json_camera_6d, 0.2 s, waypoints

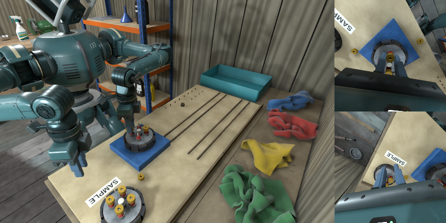R -237 155 500, 0 83 56, -8 -56 83, 22. L -141 62 706, 0 83 55, 5 -55 83, 23. Base. Camera 567, -1 -83 -56
{"right": {"position": [-0.237, 0.155, 0.500], "rotation": [-0.997, 0.045, -0.063, -0.077, -0.556, 0.827], "gripper": 0.022}, "left": {"position": [-0.141, 0.062, 0.706], "rotation": [-0.999, -0.029, 0.043, 0.052, -0.551, 0.833], "gripper": 0.023}, "base": [0.000, 0.000, 0.000]}

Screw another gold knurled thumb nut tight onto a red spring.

{"right": {"position": [-0.237, 0.154, 0.499], "rotation": [-0.997, 0.046, -0.063, -0.078, -0.556, 0.827], "gripper": 0.022}, "left": {"position": [-0.142, 0.061, 0.705], "rotation": [-0.970, 0.137, -0.202, -0.244, -0.533, 0.810], "gripper": 0.000}, "base": [0.000, 0.000, 0.000]}
